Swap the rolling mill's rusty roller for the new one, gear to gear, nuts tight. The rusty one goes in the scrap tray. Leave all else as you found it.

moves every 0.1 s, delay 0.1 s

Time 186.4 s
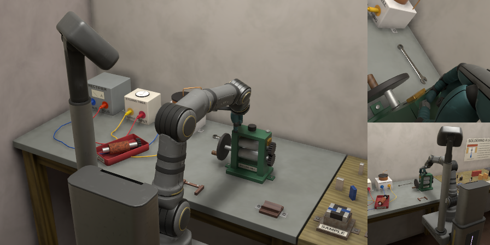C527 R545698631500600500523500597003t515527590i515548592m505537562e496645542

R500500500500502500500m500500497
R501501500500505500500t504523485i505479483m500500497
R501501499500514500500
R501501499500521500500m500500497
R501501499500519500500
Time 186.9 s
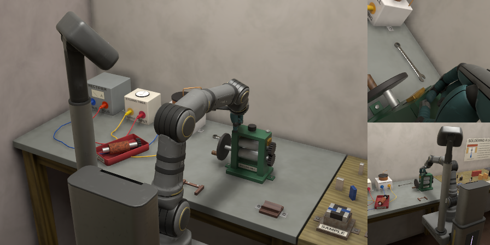C527 R545698631500600500531500595002t515528590i515549592m505537557e495644542

hold
R501501500m500500498
hold
hold
R500502499499519500500m500501499
R500502499499538500500
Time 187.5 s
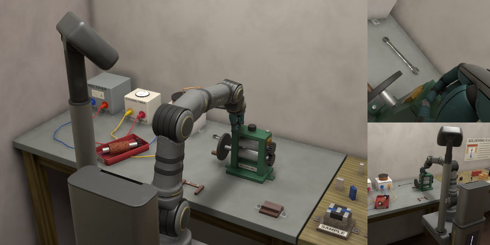C527 R545698631500600500544500590002t515528591i515549592m505537554e494644540

R500502499499557500500
R500501499500566500500
R500501499501565499500
R500501499501557498500
R500501498501541498500
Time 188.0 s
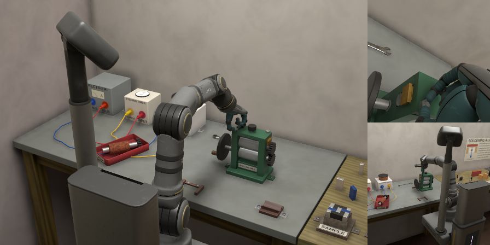C527 R545698631499600499591502542003t513528591i515549592m505538553e494645545

R500501499500524499500
hold
hold
hold
hold
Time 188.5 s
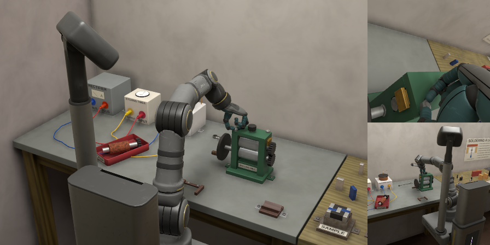C527 R545698631500600500600500507003t512528591i515549593m505538553e494647551

R500501498500506500500
R500501498500513500500
R500501498500524500500
R500501498500531501500
R500501498499526500500
hold
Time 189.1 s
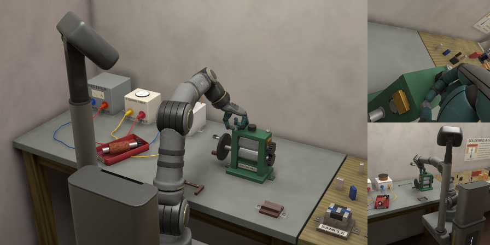C527 R545698631500600500599500487003t511528591i515549593m505538553e495648556

Rt509523483
hold
hold
R499500498500501501500t505513493i502487492
R499499498500498501500t500501500i500499500
R500499499500481501500t500499500i500501500
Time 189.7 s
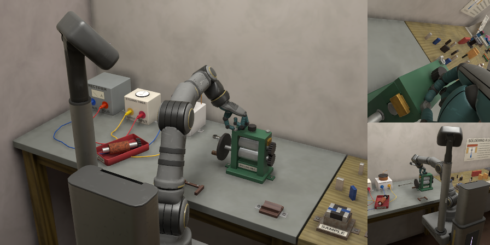C527 R545698631500600500597500475003t510528591i516549593m505538553e496650560

R500500499500462501500t499498500i499502500
R500500499500445500500t500497500i499503500
R500500500500439500500t500496500i499503500
R500500500500437500500t502497500i499504499m500499503
R501500501501437500500t503499500m500499506
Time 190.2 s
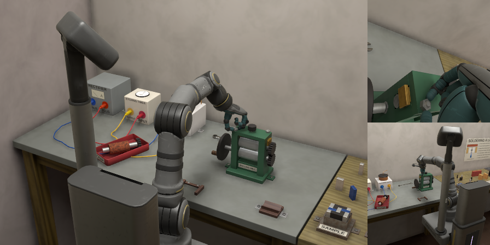C527 R545698631500600499595501533008t510524591i515553593m505538553e494646548

R502500501501437500500t504500500m500499506
R502500501501438500500m500500505
R503499501501438500500m500500504
R502500501501437500500
R502500502501436500500
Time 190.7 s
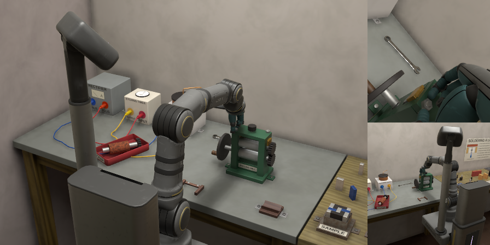C527 R545698631500600499544501590009t514524591i514555592m505537561e494644541

R501500502501435500500t501501500i500499500
R501500503501435501500
R500500502501437501500
R501500501501453501500
hold
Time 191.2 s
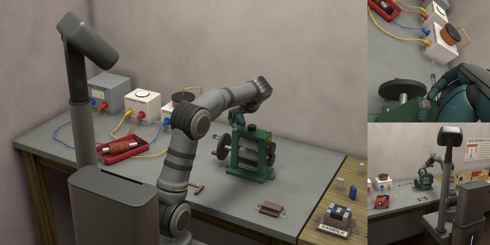C527 R545698631500600499450501587008t515525591i515554592m505536562e505649552

hold
R500499499500498500500t500501500i500498500
Rt500504500i501495500
hold
R500500500i501495500
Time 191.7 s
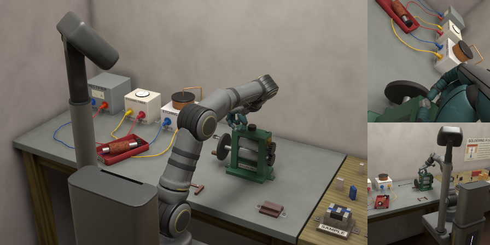C527 R545698631500600500438500578005t515527591i515551592m505536562e510652556

Rt500498500i500499500
Rt501506496i501492495m500500499
Rt502515491i503485490m500500497
Rt503521486i505480485
Rm500500497
Rt503522486i505479484m500500497
hold
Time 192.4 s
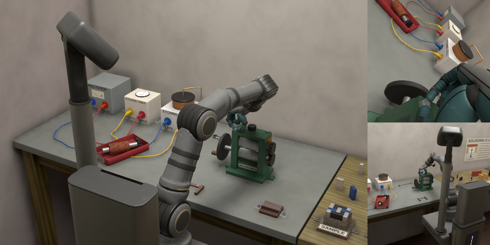C527 R545698631500600500438500578002t515528590i515549592m505537559e510652556

Ri505478484m500500497
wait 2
Rt503522485i505478483m500500498
hold
R501501500500502500500
R501501500500511500500m500501499
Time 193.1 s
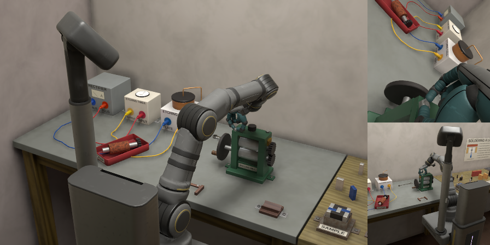C527 R545698631500600500438500578002t515528591i515549592m506537554e510652556

R501501500500526500500
R501501499500540500500
R502501499500548500500
R502501499500551500500
R502502499500552500500
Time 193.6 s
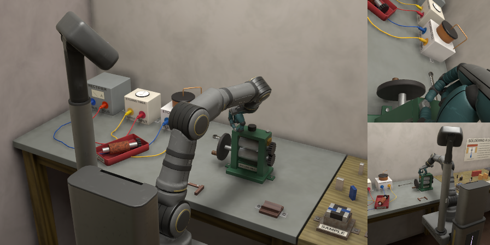C527 R545698631500600500469500595003t512528591i516549592m506538553e503648550

R502502498500551500500
R501501498500548500500
R501501499501538500500
R500501500501524499500
hold
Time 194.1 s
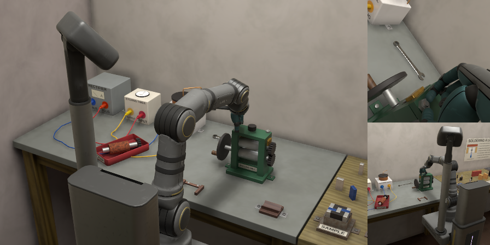C527 R545698631500600499535501594002t509529590i516548592m506538553e495644541

hold
Rt510522485i505479483
hold
R499501500500502501500
R499501499499517501500
R498502499499536501500
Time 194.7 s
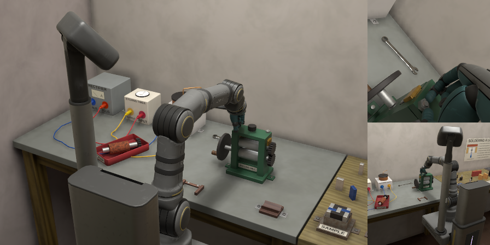C527 R546698631500600500544500590002t509529590i515548592m506538553e494644540

R498502499499554500500
R497501499500565499500
R496501500500565499500
R496500503500557498500t507519487
R496499504500542498500
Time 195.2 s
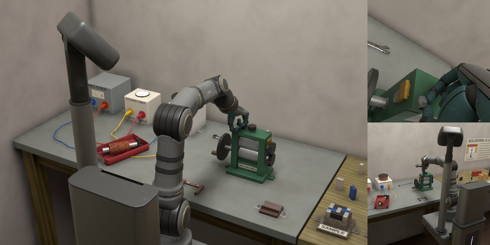C527 R546699629499600499591502542000t511532589i516547591m506538553e494645544

R496499504500524499500
R495500503t508515490i505479484
Rt509515490
Rt509515489
Rt509515488i505480484
